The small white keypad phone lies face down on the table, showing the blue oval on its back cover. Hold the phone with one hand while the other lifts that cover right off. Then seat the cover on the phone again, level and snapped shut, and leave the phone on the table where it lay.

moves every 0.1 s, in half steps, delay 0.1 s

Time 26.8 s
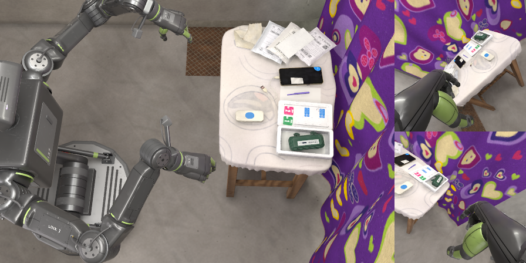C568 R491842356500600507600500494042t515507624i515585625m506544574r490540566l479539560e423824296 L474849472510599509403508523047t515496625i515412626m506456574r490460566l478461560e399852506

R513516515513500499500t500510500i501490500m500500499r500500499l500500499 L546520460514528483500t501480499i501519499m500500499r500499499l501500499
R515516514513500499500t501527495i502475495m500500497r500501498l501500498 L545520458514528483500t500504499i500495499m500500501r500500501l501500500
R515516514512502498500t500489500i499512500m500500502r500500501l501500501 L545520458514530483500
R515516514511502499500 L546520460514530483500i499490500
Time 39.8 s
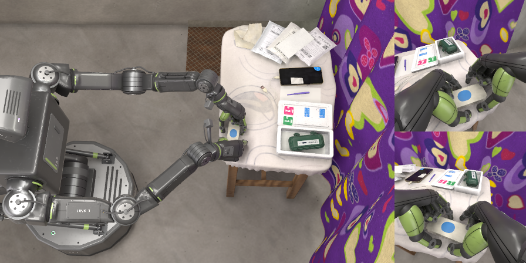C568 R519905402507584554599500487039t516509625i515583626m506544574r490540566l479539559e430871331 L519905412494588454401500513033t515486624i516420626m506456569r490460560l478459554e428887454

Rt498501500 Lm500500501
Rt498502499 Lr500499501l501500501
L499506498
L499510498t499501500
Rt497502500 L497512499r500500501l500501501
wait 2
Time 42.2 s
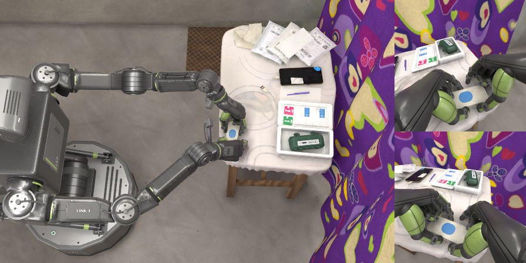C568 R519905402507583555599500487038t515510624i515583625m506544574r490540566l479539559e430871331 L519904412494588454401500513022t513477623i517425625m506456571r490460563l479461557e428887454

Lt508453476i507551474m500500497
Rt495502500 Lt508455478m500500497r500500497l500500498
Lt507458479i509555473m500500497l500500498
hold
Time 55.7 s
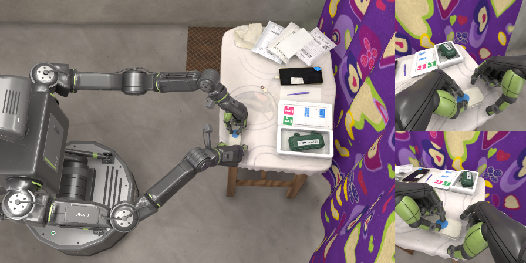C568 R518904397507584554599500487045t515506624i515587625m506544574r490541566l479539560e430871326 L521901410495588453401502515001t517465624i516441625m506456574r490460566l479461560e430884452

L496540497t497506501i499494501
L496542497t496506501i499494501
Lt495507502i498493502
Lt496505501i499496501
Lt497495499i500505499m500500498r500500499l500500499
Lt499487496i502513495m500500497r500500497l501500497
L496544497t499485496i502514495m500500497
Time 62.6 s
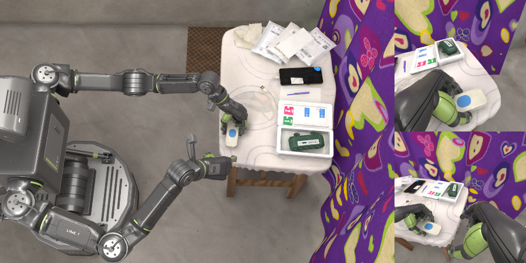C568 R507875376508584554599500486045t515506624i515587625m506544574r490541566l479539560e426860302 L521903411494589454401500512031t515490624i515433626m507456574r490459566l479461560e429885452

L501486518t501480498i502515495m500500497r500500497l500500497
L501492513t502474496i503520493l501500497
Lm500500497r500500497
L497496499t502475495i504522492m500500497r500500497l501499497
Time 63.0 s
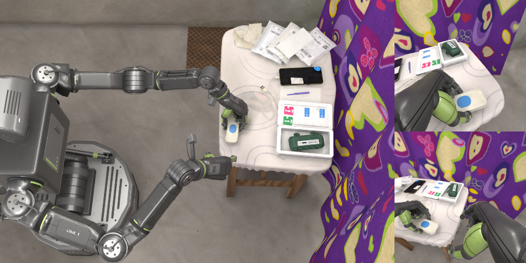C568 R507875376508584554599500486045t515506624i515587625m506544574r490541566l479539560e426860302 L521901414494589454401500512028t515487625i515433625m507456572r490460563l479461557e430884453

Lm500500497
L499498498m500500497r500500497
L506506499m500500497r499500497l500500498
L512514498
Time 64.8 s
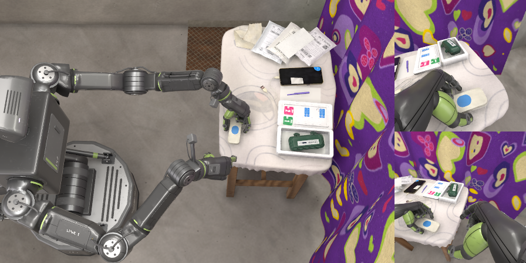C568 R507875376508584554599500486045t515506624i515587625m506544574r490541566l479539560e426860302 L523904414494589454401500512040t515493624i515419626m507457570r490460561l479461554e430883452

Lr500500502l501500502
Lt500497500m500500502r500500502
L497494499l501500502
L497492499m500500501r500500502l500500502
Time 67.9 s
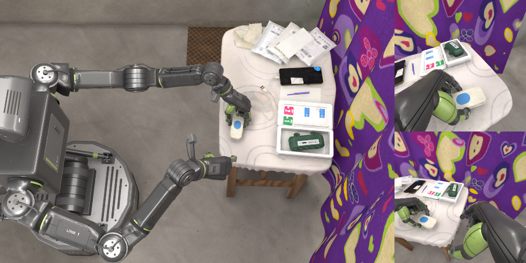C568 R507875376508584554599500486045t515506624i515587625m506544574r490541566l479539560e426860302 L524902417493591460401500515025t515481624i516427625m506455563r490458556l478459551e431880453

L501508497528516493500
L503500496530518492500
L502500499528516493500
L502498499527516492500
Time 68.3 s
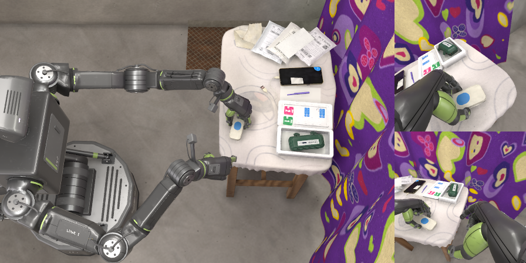C568 R507875376508584554599500486045t515506624i515587625m506544574r490541566l479539560e426860302 L524903418494598481404500527025t515481624i516427625m506455562r490457556l478458551e433876450

L501498497529518491500
L502498499529518491500
L502498499526518490500
L500498500525518488500
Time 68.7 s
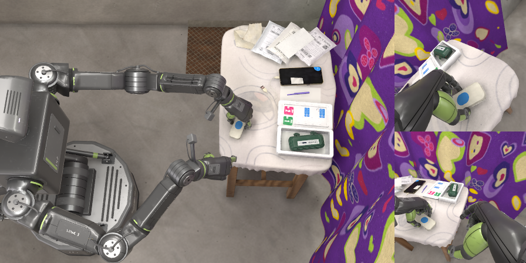C568 R507875376508584554599500486045t515506624i515587625m506544574r490541566l479539560e426860302 L526904418501600503408499540025t516481624i516427625m506455562r490457556l478458551e434874448

L500498500526518485500
L501500502526520485500
L501500502524520486500
L501500502522520486500
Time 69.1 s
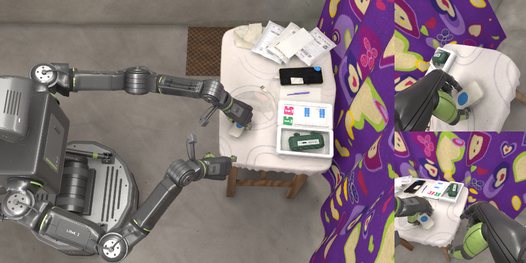C568 R507875376508584554599500486045t515506624i515587625m506544574r490541566l479539560e426860302 L527904419513597521415500553025t516481624i516427625m506455562r490457556l478458551e433875449

L501500502521520484500
L499502503521522484500
L499502503521522484500
L500502504520522482500
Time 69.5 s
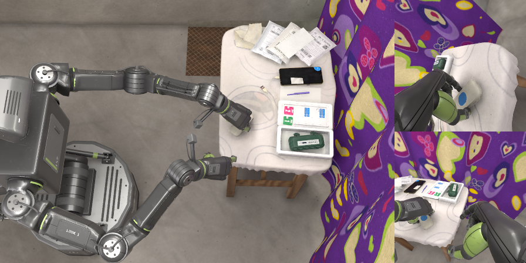C568 R507875376508584554599500486045t515506624i515587625m506544574r490541566l479539560e426860302 L528904420529590533425500567025t516481624i516427625m506455562r490457556l478458551e432879452

L501502506517524481500
L501502506515524482500
L501502506515524482500
L502502508514526483500
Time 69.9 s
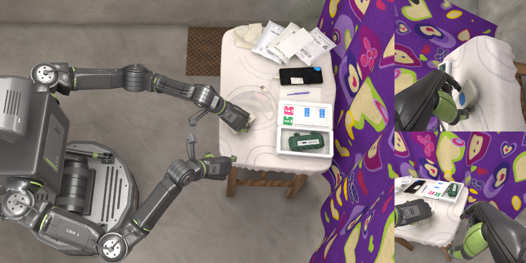C568 R507875376508584554599500486045t515506624i515587625m506544574r490541566l479539560e426860302 L529904421547580536439500579025t516481624i516427625m506455562r490457556l478458551e429883457

L503502510513526481500
L503502510510526481500
L503502510509528483500
L504502511507530484500
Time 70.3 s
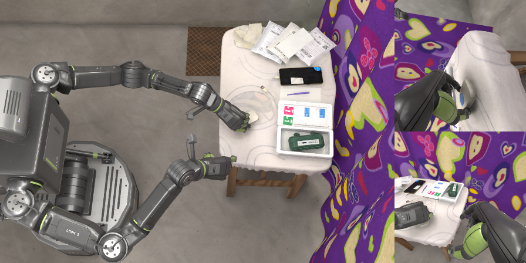C568 R507875376508584554599500486045t515506624i515587625m506544574r490541566l479539560e426860302 L531904423564570531457500590025t516481624i516427625m506455562r490457556l478458551e426886463

L506502510506532485500
L507502512504532486500
L508502514503532489500
L508502514501532493500
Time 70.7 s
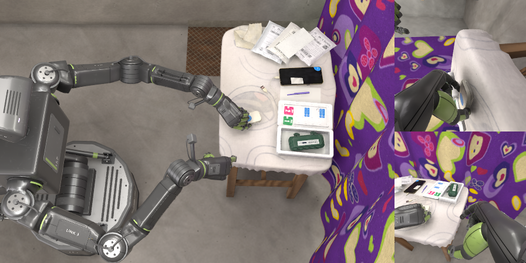C568 R507875376508584554599500486045t515506624i515587625m506544574r490541566l479539560e426860302 L533904424577562516480499598025t515481624i515427625m506455562r490457556l478458551e425886467

L508500514499532494500
L507500512500526496500
L504500507501518497500
L501502502500510500500
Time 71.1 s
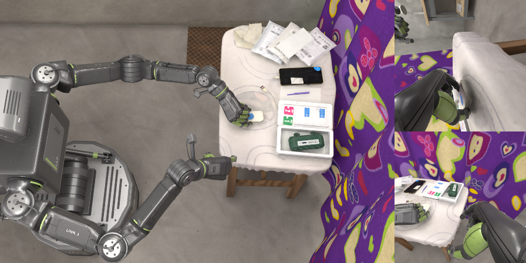C568 R507875376508584554599500486045t515506624i515587625m506544574r490541566l479539560e426860302 L534904426580560501499500600025t515481624i515427625m506455562r490457556l478458551e426884466

L500504500
hold
hold
L499506498t500489498i501511498
L499508498t501500500i500501500
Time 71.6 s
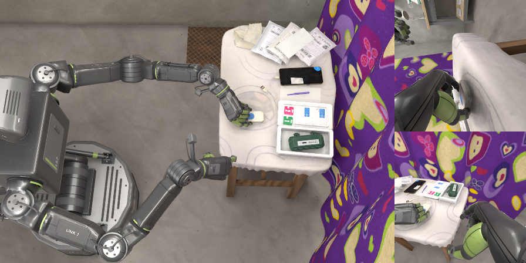C568 R507875376508584554599500486045t515506624i515587625m506544574r490541566l479539560e426860302 L535905426580559499501500600025t514481624i515427625m506455562r490457556l478458551e426884466

Lt500502500i500498500
Lt501504500i500496500
Lt501510500i501489500m500501503r500501502l500501501
Lt502521500i501477500m500501506r500503503l501503503
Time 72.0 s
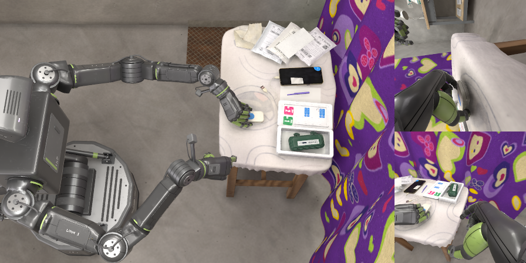C568 R507875376508584554599500486045t515506624i515587625m506544574r490541566l479539560e426860302 L535906426580560499501500600031t513485624i515423625m506455563r490457556l478458551e426884465

Lt502523499i501476499r500501505l500501504
L497498499t503519498i501481498m500500506r500501503l500501503
L497486499t503511498i501490498m500500506r500499505l501501506
L496470500t502500500i500501500m500500506r500501506
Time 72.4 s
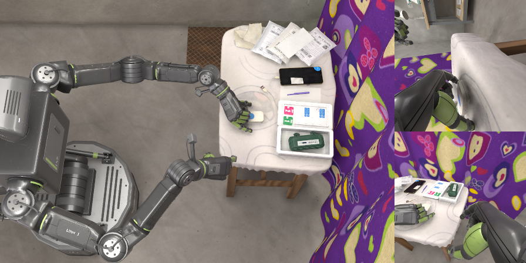C568 R507875376508584554599500486045t515506624i515587625m506544574r490541566l479539560e426860302 L535905426580560499501500600067t515509623i516397624m506456571r490459561l478460556e426884466

L491450500t500484503i499516503m500500502r500501503l501500503e502480515
L481436499t500474503i500526503m500500497r500500498l500499498e499478523
L468426500t499493501i499506501m500500501r500500501l500500501e494480533
L456420499t500492500i500507500m500500499r500500499l500500499
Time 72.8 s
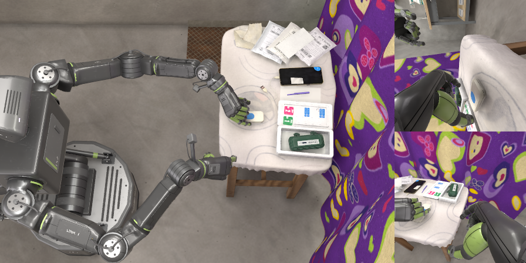C568 R507875376508584554599500486045t515506624i515587625m506544574r490541566l479539560e426860302 L531893426580560500500500600039t516490626i516417627m506456571r490459563l479461557e426880471

L445418501t499511499i499489499m500500503r500500502l500500502
L441426501i500493499r500500502
L448444502r500500502
L463464500
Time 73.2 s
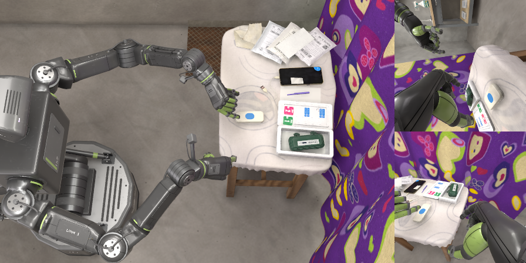C568 R507875376508584554599500486045t515506624i515587625m506544574r490541566l479539560e426860302 L519877427580560500500500600053t515500625i515407626m506456574r490460566l478461559e422877480

L481482499
hold
hold
hold
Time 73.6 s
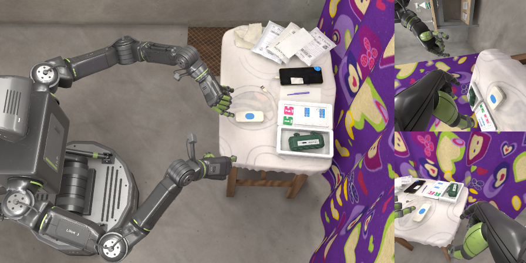C568 R507875376508584554599500486045t515506624i515587625m506544574r490541566l479539560e426860302 L517875427580560500500500600055t515501625i515406626m506456574r490460566l478461559e421877481

hold
hold
hold
hold
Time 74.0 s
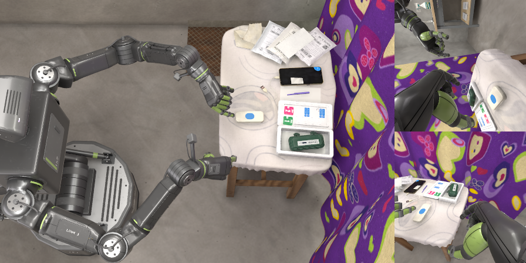C568 R507875376508584554599500486045t515506624i515587625m506544574r490541566l479539560e426860302 L517875427580560499500500600055t515501625i515406626m506456574r490460566l478461559e421877481

hold
hold
hold
hold
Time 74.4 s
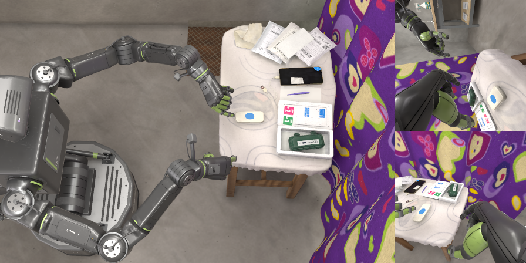C568 R507875376508584554599500486045t515506624i515587625m506544574r490541566l479539560e426860302 L517875427580560499500500600055t515501625i515406626m506456574r490460566l478461559e421877481

done
